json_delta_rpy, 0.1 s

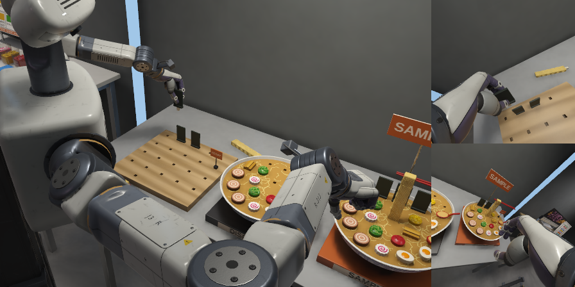R 580 -328 312, 21 2 -98, 97 9 21, 35, tips 15 22 125, 24 71 125, 7 71 125, -10 40 66, -22 39 60. L 487 494 192, 15 -21 -97, -84 -54 -1, 0, tips 14 -39 124, 24 -54 125, 5 -54 125, -10 -43 56, -22 -42 51. Base. Camera 44 -757 888, 36 74 -56, 91 -42 3

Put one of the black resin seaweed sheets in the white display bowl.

{"left": {"position": {"x": 12.0, "y": -20.8, "z": 1.8}}}
